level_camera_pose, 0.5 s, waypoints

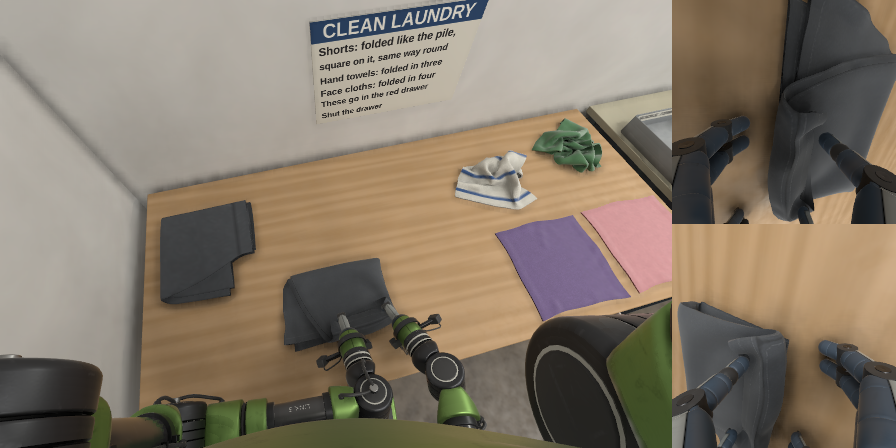R 154 868 196, -11 91 40, 51 40 -76, 76, tips 0 -47 145, 12 45 146, -12 47 147. L 25 867 163, -11 91 40, -27 -41 87, 75, tips 0 47 145, 12 -45 147, -12 -45 147. Base. Head -5 60. Camera 1705, 0 87 50, 100 0 0
R538717299489591540551540424076t500500500i500500500m500500500 L506717291489591540473459587075t500500500i500500500m500500500 B500500500 E500500

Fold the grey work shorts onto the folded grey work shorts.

R539716299491594534554533423075i500501500 L506715290491594533473465590075m500499500 E501500
